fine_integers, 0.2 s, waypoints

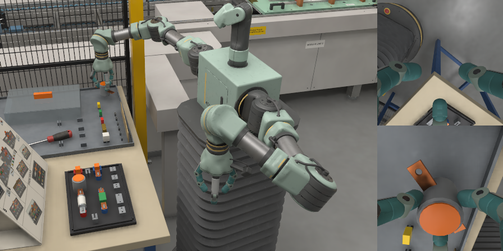R 294 -731 935, 0 0 -100, -86 51 0, 41, tips 0 -29 146, 25 15 146, -25 15 146. L 301 368 1160, 0 0 -100, 50 87 0, 47, tips 0 32 146, 27 -16 146, -27 -16 147. Base. Camera 805 1203 2027, -37 -74 -56, -90 43 3
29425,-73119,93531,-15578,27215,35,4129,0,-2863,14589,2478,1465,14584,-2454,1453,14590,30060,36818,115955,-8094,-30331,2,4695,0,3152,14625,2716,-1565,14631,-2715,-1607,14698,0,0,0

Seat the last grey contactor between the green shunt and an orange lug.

32988,-62617,96131,-14620,27744,51,2680,0,-698,13643,-138,-104,13117,146,-247,13090,30010,36942,115929,-8239,-30317,23,4708,0,3162,14623,2775,-1610,14703,-2744,-1623,14706,3,41,0
